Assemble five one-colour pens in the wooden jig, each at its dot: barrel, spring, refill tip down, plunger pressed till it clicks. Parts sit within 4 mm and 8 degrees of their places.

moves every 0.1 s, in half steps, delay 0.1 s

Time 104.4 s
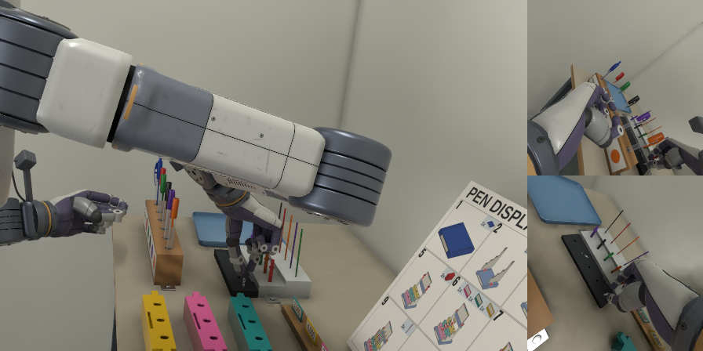C513 R507609522504600498573498568002t515535624i516559625m506544575r490540566l478539559e527546434 L454596538599507514514500401003t518466606i518439608m506457574r490460566l479460559e334604479

R500522500
R500512500
R500506500
hold
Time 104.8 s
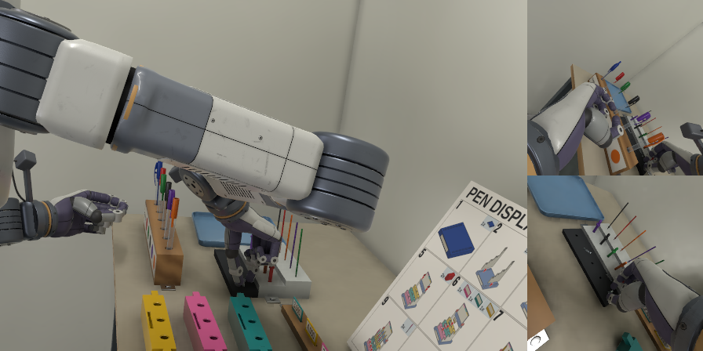C513 R507613522505600498573498568002t515535624i516559625m506544575r490540566l478539559e527547434 L454597539599507514514500401003t518466606i518439608m506457574r490460566l479460559e334604479

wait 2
Rt500502500m500500499
Rt500503500i499499500m500500498r500500498l501500499
Rt500502500i499500500m500500499r500500499l501500500
Rt500502500i500498500m500500499r500500499l500500499
Ri500499500m500500501r500500501l500500501
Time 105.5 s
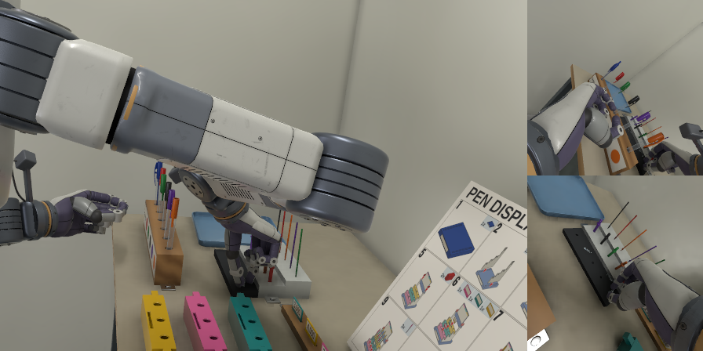C513 R507613522505600498573498568000t515537624i516559625m506544573r490540565l479539559e527547434 L454596539599507514514500401003t518466606i518439608m506457574r490460566l479460559e334604479

Rt500502499m500500499r500500499l500500499
Ri500499500m500500501r500500501l500500501
Rt500502500m500500499r500500499l500500499
Rt500501500m500500499r500500499
